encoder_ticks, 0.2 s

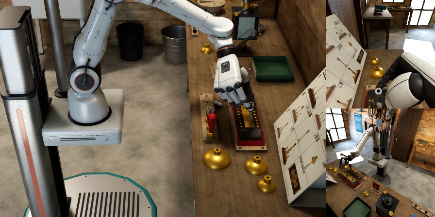R joints -6 16 107 -74 73 137, 657 -126 138, 51 -17 -84, -36 -93 -3, 3, tips 22 47 176, 23 80 178, 9 64 89, -14 61 79, -31 59 72. Torso joints 440. Base. Camera 325 -1452 1040, 1 82 -57, 100 -2 -1
1985,2225,3265,1203,2874,3607,3,22,47,176,23,80,178,9,64,89,-14,61,79,-31,59,72,440,0,0,2048

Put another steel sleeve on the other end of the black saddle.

1985,2228,3266,1203,2871,3611,0,25,62,172,25,66,173,9,64,89,-14,61,79,-30,59,72,440,0,0,2048
